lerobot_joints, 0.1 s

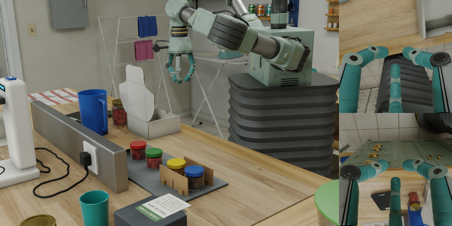R joints -13 137 16 109 -73 88 89, 392 -366 275, 0 0 -100, 0 100 0, 28, tips 0 -22 146, 19 11 146, -19 11 146. L joints 111 40 -87 109 -113 125 -15, 437 181 241, 0 0 -100, 74 -68 0, 28, tips 0 22 146, 19 -11 146, -19 -11 146. Torso joints 397. Base. Camera 555 1543 508, -5 -96 -28, -100 6 -3
{"right_j1.pos": -13.2, "right_j2.pos": 136.6, "right_j3.pos": 15.6, "right_j4.pos": 109.1, "right_j5.pos": -72.9, "right_j6.pos": 88.3, "right_j7.pos": 89.2, "right_grip.pos": 20, "right_thumb_x.pos": 0.0, "right_thumb_y.pos": -22.2, "right_thumb_z.pos": 146.3, "right_index_x.pos": 19.1, "right_index_y.pos": 11.1, "right_index_z.pos": 146.2, "right_middle_x.pos": -19.1, "right_middle_y.pos": 11.1, "right_middle_z.pos": 146.2, "left_j1.pos": 110.8, "left_j2.pos": 40.4, "left_j3.pos": -86.5, "left_j4.pos": 109.2, "left_j5.pos": -113.0, "left_j6.pos": 124.8, "left_j7.pos": -15.0, "left_grip.pos": 19, "left_thumb_x.pos": 0.0, "left_thumb_y.pos": 22.0, "left_thumb_z.pos": 146.3, "left_index_x.pos": 19.0, "left_index_y.pos": -10.6, "left_index_z.pos": 146.1, "left_middle_x.pos": -18.9, "left_middle_y.pos": -10.7, "left_middle_z.pos": 146.1, "t1.pos": 396.9, "forward.pos": 0.0, "left.pos": 0.0, "turn_left.pos": 0.0}

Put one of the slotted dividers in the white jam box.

{"right_j1.pos": -13.2, "right_j2.pos": 136.7, "right_j3.pos": 15.6, "right_j4.pos": 109.1, "right_j5.pos": -72.9, "right_j6.pos": 88.3, "right_j7.pos": 89.2, "right_grip.pos": 20, "right_thumb_x.pos": 0.0, "right_thumb_y.pos": -22.0, "right_thumb_z.pos": 146.3, "right_index_x.pos": 18.8, "right_index_y.pos": 10.9, "right_index_z.pos": 146.2, "right_middle_x.pos": -18.8, "right_middle_y.pos": 10.9, "right_middle_z.pos": 146.2, "left_j1.pos": 109.9, "left_j2.pos": 49.6, "left_j3.pos": -88.1, "left_j4.pos": 111.8, "left_j5.pos": -115.6, "left_j6.pos": 125.5, "left_j7.pos": -8.5, "left_grip.pos": 20, "left_thumb_x.pos": 0.0, "left_thumb_y.pos": 21.9, "left_thumb_z.pos": 146.1, "left_index_x.pos": 18.5, "left_index_y.pos": -10.5, "left_index_z.pos": 146.3, "left_middle_x.pos": -18.5, "left_middle_y.pos": -10.6, "left_middle_z.pos": 146.3, "t1.pos": 397.0, "forward.pos": 0.0, "left.pos": 0.1, "turn_left.pos": 0.0}
